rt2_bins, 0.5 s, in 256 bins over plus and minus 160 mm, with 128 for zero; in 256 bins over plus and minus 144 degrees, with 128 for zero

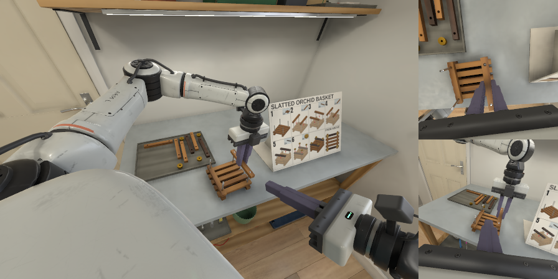R 395 75 181, 19 89 -42, 98 -21 0, 0. L 492 215 94, 0 0 -100, 91 -41 0, 17. Base. Head 43 40. Camera 132 58 519, 56 52 -64, 68 -73 0

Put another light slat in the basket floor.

0 128 128 128 128 128 128 255 128 128 98 128 128 128 255 128 128 128 128 128
